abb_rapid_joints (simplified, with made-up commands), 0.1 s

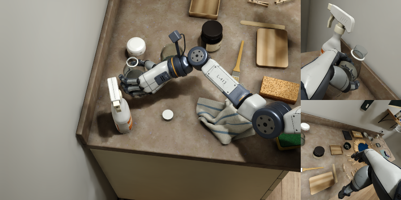R joints 111 15 -78 93 -105 98 -104, 456 24 343, 0 0 -100, 100 0 0, 96, tips 15 -12 123, 21 106 124, 4 106 125, -13 107 122, -28 104 102. L joints 40 25 -17 55 -36 -62 150, 625 475 100, 84 32 -45, 35 -94 -1, 43, tips 15 -13 124, 21 -71 125, 4 -73 126, -12 -84 122, -28 -83 109. Torso joints 620. Camera 58 736 1080, 41 -23 -88, -60 -80 -7
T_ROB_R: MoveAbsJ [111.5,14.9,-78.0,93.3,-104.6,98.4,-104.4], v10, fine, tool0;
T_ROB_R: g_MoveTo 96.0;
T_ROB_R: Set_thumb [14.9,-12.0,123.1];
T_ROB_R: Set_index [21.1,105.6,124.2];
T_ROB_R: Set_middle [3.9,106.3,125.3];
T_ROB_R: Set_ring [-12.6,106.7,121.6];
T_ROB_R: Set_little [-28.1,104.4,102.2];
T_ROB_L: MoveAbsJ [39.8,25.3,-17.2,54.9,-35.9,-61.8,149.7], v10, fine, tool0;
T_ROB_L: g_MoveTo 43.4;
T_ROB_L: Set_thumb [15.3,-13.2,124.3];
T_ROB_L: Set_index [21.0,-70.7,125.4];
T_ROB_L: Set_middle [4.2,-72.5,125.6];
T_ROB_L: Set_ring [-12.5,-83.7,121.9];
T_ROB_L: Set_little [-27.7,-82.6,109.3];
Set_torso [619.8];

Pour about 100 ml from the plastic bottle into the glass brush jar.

T_ROB_L: MoveAbsJ [39.8,25.4,-17.1,54.9,-35.8,-61.9,149.6], v10, fine, tool0;
T_ROB_L: g_MoveTo 21.3;
T_ROB_L: Set_thumb [16.8,-41.0,118.6];
T_ROB_L: Set_index [21.0,-62.6,123.4];
T_ROB_L: Set_middle [4.2,-68.4,123.6];
T_ROB_L: Set_ring [-12.5,-80.7,120.9];
T_ROB_L: Set_little [-27.7,-81.6,109.3];
